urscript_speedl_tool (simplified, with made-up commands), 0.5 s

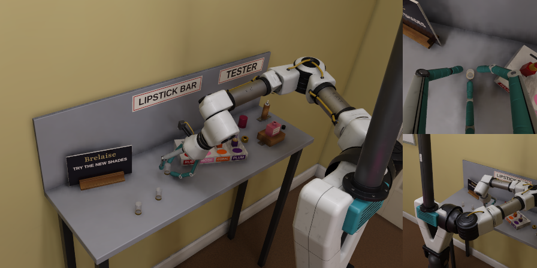R -16 828 999, -49 81 32, 81 30 51, 36, tips 0 -24 199, 21 12 199, -21 12 200. Base. Camera 858, 6 56 82, 99 -11 0

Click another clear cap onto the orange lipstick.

speedl(in_tool([0.001, 0.000, 0.000, 0.00, 0.00, 0.00]), a=5)
rq_move(230)
set_thumb([0.000, 0.017, 0.000])
set_index([-0.012, -0.008, 0.000])
set_middle([0.017, -0.010, 0.000])
set_base([0.000, 0.000, 0.000])
